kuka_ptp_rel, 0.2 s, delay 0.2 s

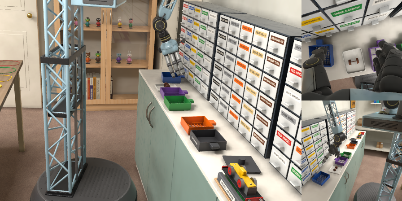R joints -28 67 13 128 28 -46 96, 485 291 141, 45 9 -89, 1 -99 -10, 151, tips 0 -88 176, 30 86 178, 0 86 178, -30 86 178. Torso joints 842. Camera 434 -1727 674, -4 94 -35, 100 7 6

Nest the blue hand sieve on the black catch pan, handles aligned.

PTP_REL {A1 -7.12, A2 0.70, A3 -1.54, A4 -5.34, A5 8.60, A6 4.60, A7 -5.61}
GRIP(152.0)
SET_torso({t1 1.5})
